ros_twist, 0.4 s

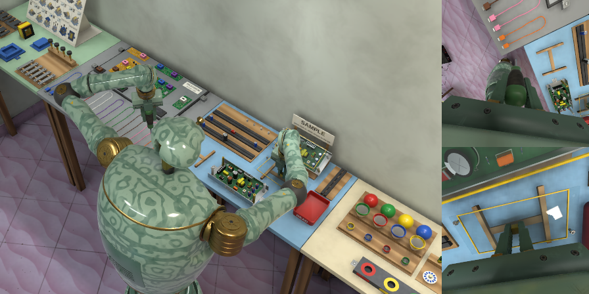R 617 -109 28, 1 0 -100, -5 -100 -1, 13. L 338 357 257, 0 -1 -100, 79 -61 0, 29. Base. Camera -539 -695 1602, 52 41 -75, 64 -77 2

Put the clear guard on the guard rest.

right_twist: {linear: {x: -0.002, y: 0.001, z: -0.002}, angular: {x: 0.00, y: 0.00, z: 0.00}}
right_gripper: {position: 0.009}
left_twist: {linear: {x: 0.000, y: 0.000, z: 0.000}, angular: {x: 0.00, y: 0.00, z: 0.00}}
left_gripper: {position: 0.019}
cmd_vel: {linear: {x: 0.000, y: 0.000}, angular: {z: 0.000}}
